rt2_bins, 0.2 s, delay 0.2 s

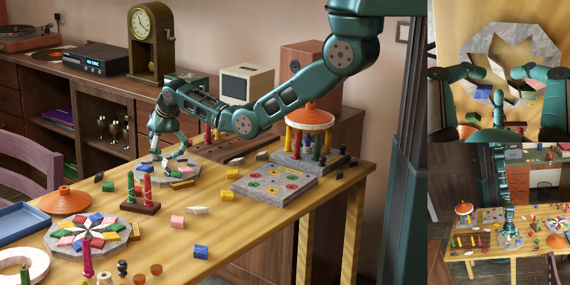R 563 -344 878, 0 0 -100, -65 76 0, 44, tips 0 -31 136, 26 15 136, -26 15 136. Base. Camera 326 1380 1615, 4 -93 -37, -100 -5 0

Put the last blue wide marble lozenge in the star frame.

0 118 163 129 127 129 131 172 128 128 128 128 128 128 128 128 128 128 128 128
